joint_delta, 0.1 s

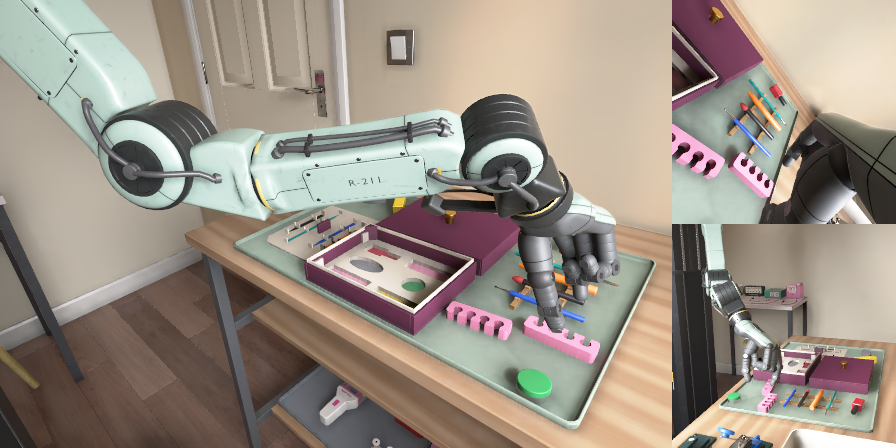R joints 41 29 68 23 -63 -64, 648 -398 86, 8 -30 -95, 97 23 1, 37, tips 20 18 148, 19 94 150, 8 52 89, -14 49 80. Torso joints 725. Camera 206 -623 422, 42 79 -45, 86 -50 -7

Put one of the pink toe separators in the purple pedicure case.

R490522459510501507499t500501500i500500500m500501501r500500500
